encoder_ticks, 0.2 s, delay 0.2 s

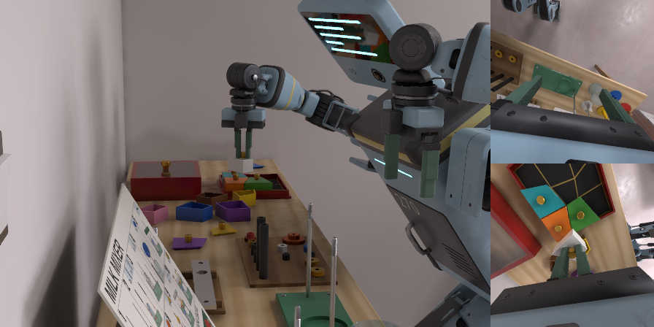R joints 140 92 -81 114 -80 111 140, 375 -494 128, 0 0 -100, -90 43 0, 15. L joints 38 118 31 118 -49 103 -140, 345 366 258, 0 0 -100, 0 100 0, 110. Torso joints 273. Base. Camera 902 1390 537, -27 -94 -22, -96 27 1
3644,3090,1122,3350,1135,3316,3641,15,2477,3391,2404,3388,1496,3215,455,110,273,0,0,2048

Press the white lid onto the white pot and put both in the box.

3618,3201,1157,3275,1084,3346,3733,0,2476,3391,2404,3387,1495,3215,455,110,273,0,0,2048
